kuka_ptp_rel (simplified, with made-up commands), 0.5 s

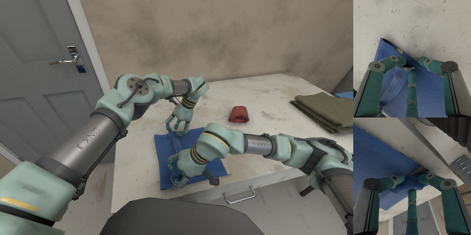R joints 68 25 -81 124 -139 90 130, 373 33 812, 4 42 -91, -49 80 35, 31, tips 0 -26 146, 19 11 146, -19 11 145. L joints 93 -6 -123 44 -107 108 1, 590 67 813, -10 35 -93, 97 -15 -17, 29, tips 0 23 147, 19 -11 146, -19 -11 147. Torso joints 289. Base. Head 6 42. Camera 110 8 1330, 74 8 -67, 10 -99 0

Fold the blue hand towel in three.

R: PTP_REL {A1 3.08, A2 -0.70, A3 -2.14, A4 -0.85, A5 0.99, A6 4.01, A7 -1.13}
R: GRIP(36.6)
R: SET_thumb({thumb_x 0.0, thumb_y 7.0, thumb_z -1.4})
R: SET_index({index_x -7.7, index_y -5.6, index_z -2.0})
R: SET_middle({middle_x 7.8, middle_y -5.3, middle_z -1.9})
L: PTP_REL {A1 0.16, A2 1.53, A3 2.69, A4 2.01, A5 0.39, A6 -3.41, A7 2.42}
L: GRIP(47.2)
L: SET_thumb({thumb_x 0.0, thumb_y 3.1, thumb_z 0.2})
L: SET_index({index_x -1.1, index_y 1.0, index_z 0.7})
L: SET_middle({middle_x 1.3, middle_y 0.6, middle_z -0.4})
